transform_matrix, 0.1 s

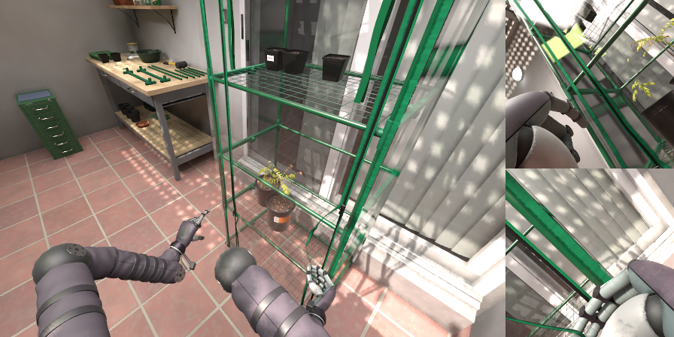R 494 -221 554, 97 19 -17, 19 -98 0, 0, tips 18 31 140, 22 45 141, 4 43 140, -13 45 136, -28 47 121. L 703 228 547, 79 -36 -50, -46 21 -87, 82, tips 15 25 137, 15 -109 140, 7 -35 79, -9 -33 70, -22 -32 63. Camera 60 3 1355, 80 1 -60, 1 -100 0
right matrix: 0.165 0.189 0.968 0.494 0.027 -0.982 0.187 -0.221 0.986 -0.004 -0.168 0.554; gripper: 0.000; thumb: 0.018 0.031 0.140; index: 0.022 0.045 0.141; middle: 0.004 0.043 0.140; ring: -0.013 0.045 0.136; little: -0.028 0.047 0.121
left matrix: -0.416 -0.455 0.787 0.703 -0.910 0.211 -0.358 0.228 -0.003 -0.865 -0.501 0.547; gripper: 0.082; thumb: 0.015 0.025 0.137; index: 0.015 -0.109 0.140; middle: 0.007 -0.035 0.079; ring: -0.009 -0.033 0.070; little: -0.022 -0.032 0.063

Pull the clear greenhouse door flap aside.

right matrix: 0.167 0.189 0.968 0.492 0.028 -0.982 0.187 -0.222 0.986 -0.004 -0.169 0.553; gripper: 0.020; thumb: 0.015 0.023 0.140; index: 0.021 0.062 0.141; middle: 0.004 0.059 0.141; ring: -0.013 0.061 0.136; little: -0.027 0.064 0.121
left middle: 0.007 -0.035 0.080
